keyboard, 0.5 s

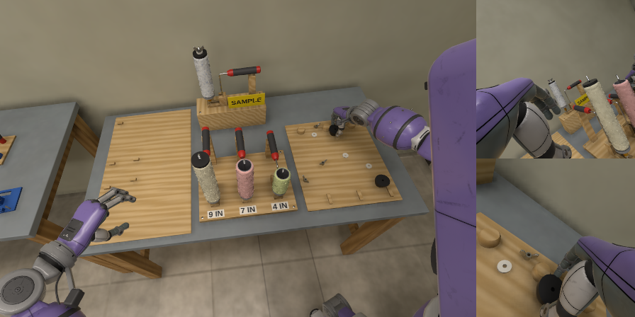R 356 820 672, 0 100 0, -11 0 99, 30, tips 15 14 125, 15 74 126, 7 44 74, -10 40 66. L -299 549 215, 31 81 50, -20 57 -79, 51, tips 15 -14 124, 24 -80 125, 6 -79 125, -10 -40 66. Base. Camera 861, -5 84 55, 100 6 0

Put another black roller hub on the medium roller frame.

R> a3 r18 s4 q1 x17 thumb 1 9 -2 index 2 -11 -3 middle 0 0 -3 ring 0 0 -2
